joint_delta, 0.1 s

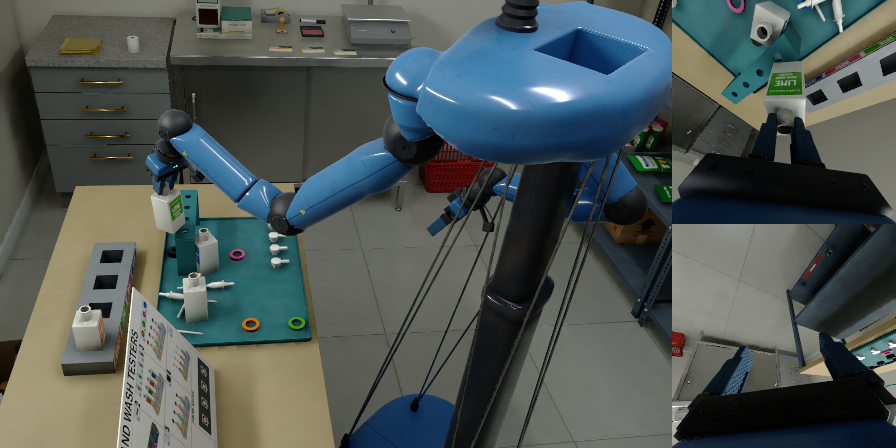R joints -4 -60 143 -3 -52 5, 211 -215 129, 52 0 -85, 0 100 0, 94. L joints 18 38 84 11 -100 -13, 683 369 276, 41 -6 -91, -1 100 -7, 23. Torso joints 793. Base. Camera -500 1137 1160, 51 -63 -58, -74 -67 7

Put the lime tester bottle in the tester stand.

R501500500500500499500 L536516450456533546477 B500500500
